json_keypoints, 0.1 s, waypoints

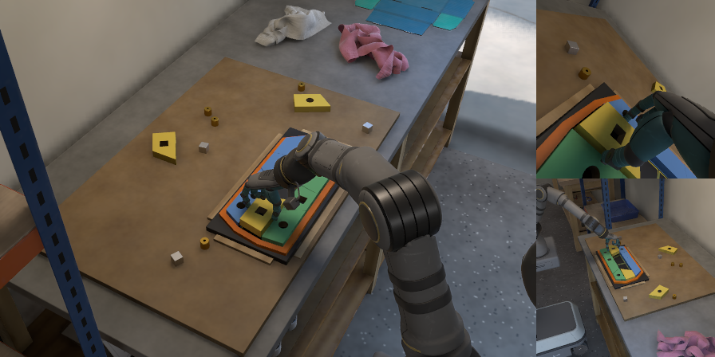R 489 -241 902, 2 0 -100, 100 0 2, 33, tips 13 7 105, 13 68 105, 5 38 52. Base. Camera 68 501 1798, 35 -64 -69, -87 -49 1
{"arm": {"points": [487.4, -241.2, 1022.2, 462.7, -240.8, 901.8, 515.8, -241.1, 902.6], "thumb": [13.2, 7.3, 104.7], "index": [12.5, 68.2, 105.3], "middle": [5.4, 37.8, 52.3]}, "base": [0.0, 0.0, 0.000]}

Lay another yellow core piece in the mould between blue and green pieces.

{"arm": {"points": [488.4, -240.5, 1020.2, 462.3, -240.0, 899.9, 517.1, -240.3, 900.5], "thumb": [13.1, 5.3, 104.7], "index": [13.1, 70.0, 105.4], "middle": [5.4, 36.9, 53.1]}, "base": [-0.2, 0.5, 0.000]}
